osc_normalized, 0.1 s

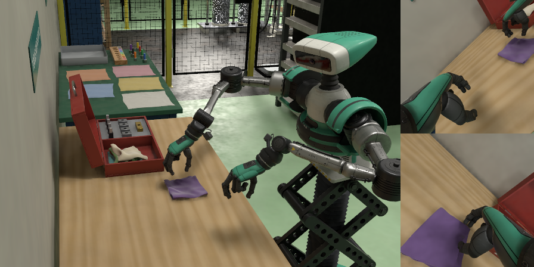R 594 -94 73, -3 -1 -100, 100 7 -3, 44, tips 15 18 124, 24 76 125, 6 76 125, -10 40 66, -21 39 59. L 469 228 139, 9 -3 -100, -98 19 -10, 49, tips 15 -15 124, 24 -79 125, 6 -79 125, -10 -40 66, -21 -39 60. Base. Camera 961 1474 951, -25 -88 -41, -96 26 2

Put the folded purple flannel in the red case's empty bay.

[0.026, 0.037, -0.071, -0.001, -0.003, -0.022, 0.09, 0.000, 0.000, 0.000, 0.000, 0.000, 0.000, 0.000, 0.000, 0.000, 0.000, 0.000, 0.000, 0.000, 0.000, 0.000, 0.000, 0.000, 0.000, 0.000, 0.000, 0.000, -0.03, 0.000, 0.000, 0.000, 0.000, 0.000, 0.000, 0.000, 0.000, 0.000, 0.000, 0.000, 0.000, 0.000, 0.000, 0.000, 0.000, 0.000, 0.000]
